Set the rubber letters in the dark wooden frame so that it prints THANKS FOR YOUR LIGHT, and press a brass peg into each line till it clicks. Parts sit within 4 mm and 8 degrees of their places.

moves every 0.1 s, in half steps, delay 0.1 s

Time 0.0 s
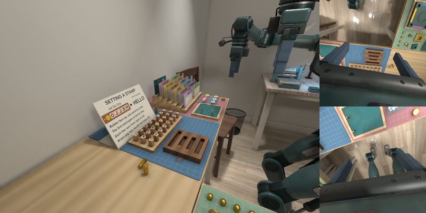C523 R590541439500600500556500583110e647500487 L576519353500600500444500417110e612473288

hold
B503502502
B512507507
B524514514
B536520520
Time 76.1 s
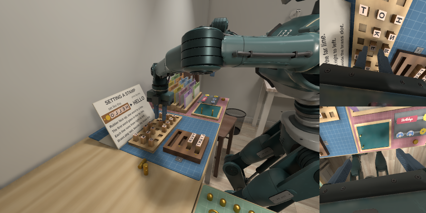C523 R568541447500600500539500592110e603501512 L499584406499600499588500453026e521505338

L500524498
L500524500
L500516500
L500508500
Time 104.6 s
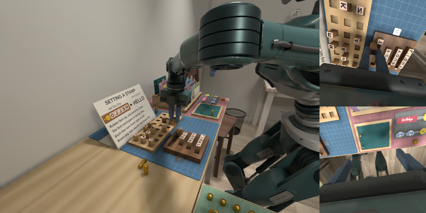C523 R568541447500600500539500592110e603501512 L513577386499600500588501453015e526499315

L516536500
hold
hold
L500500500
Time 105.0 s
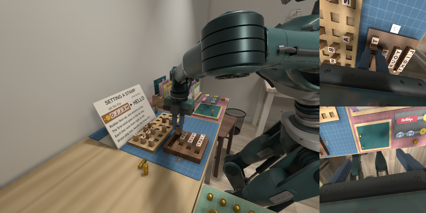C523 R568541447500600500539500592110e603501512 L516584384500600500588500453015e526502314

hold
L500502500
L500504502
L500508502
L500510502
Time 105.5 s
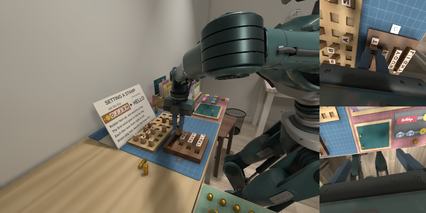C523 R568541447500600500539500592110e603501512 L516584384500600500588500453015e526503314

L500512500
L500512500
L500512502
L500510502
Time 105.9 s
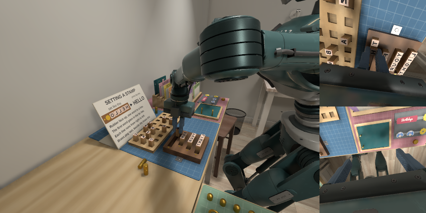C523 R568541447500600500539500592110e603501512 L517587384500600500588500453015e525504315

L500510502
L500510500
L500506500
hold
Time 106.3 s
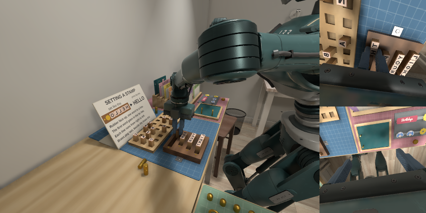C523 R568541447500600500539500592110e603501512 L517589384500600500588500453015e525505315

hold
L500502500500500500510
L500502500500500500508
hold
hold
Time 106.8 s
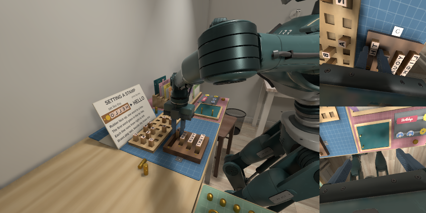C523 R568541447500600500539500592110e603501512 L517589384500600500588500453023e525505315

L500484502
L498460502
L477452513
L445464534500500500503
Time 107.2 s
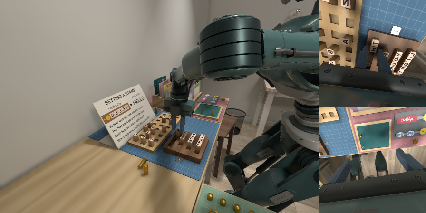C523 R568541447500600500539500592110e603501512 L516584385500600500588500453023e525503315

L430490544
L440514539
L462522522
L485512510
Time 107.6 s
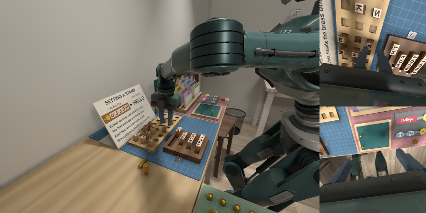C523 R568541447500600500539500592110e603501512 L503583392500600500588500453026e523503323

L496502502
hold
hold
L500512500e499500506
L500524500e499504506
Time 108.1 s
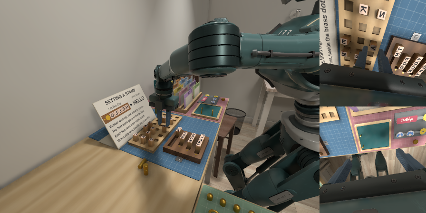C523 R568541447500600500539500592110e603501512 L502584393499600500588500453026e523504325

L500526500
L500522500
L500512500
hold
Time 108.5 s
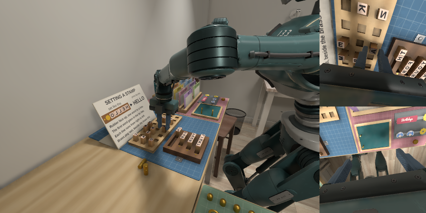C523 R568541447500600500539500592110e603501512 L502588393499600500588500453026e522506326

hold
L500500500498500500497
L500500500498500500497
L500500500500500500477
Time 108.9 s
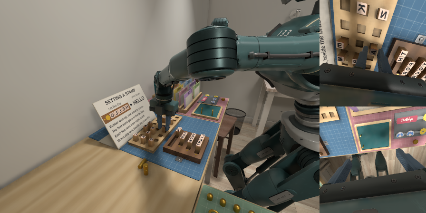C523 R568541447500600500539500592110e603501512 L502589393499600499588500453023e522506326

hold
hold
hold
L500488500
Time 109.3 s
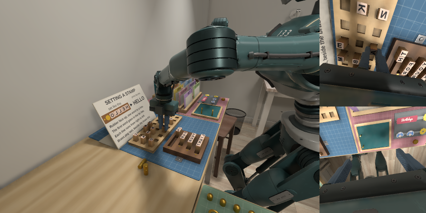C523 R568541447500600500539500592110e603501512 L502589393499600499588500453015e522506326

L500464500
L507446489
L517440468
L531460450
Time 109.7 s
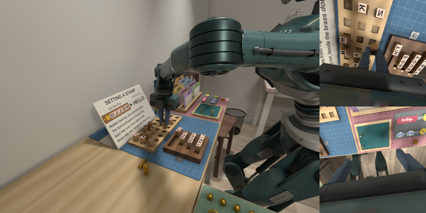C523 R568541447500600500539500592110e603501512 L503581391499600499588501453015e523503324

L542496441
L545526451
L541536471
L529530489
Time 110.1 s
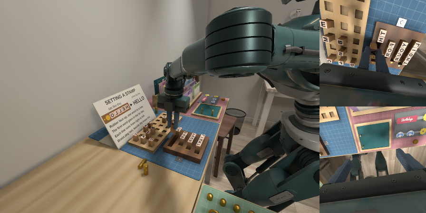C523 R568541447500600500539500592110e603501512 L512581381499600500588500453015e527501312

L514516496
L502504500
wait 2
L500502502
L500506504
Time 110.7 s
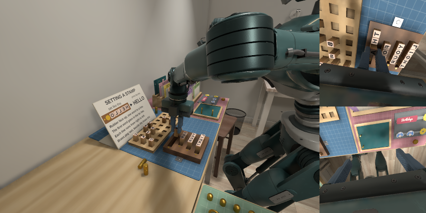C523 R568541447500600500539500592110e603501512 L514584380500600499588500453015e527503311

L500508504e497496508
L500510502
L500510500
L500514500
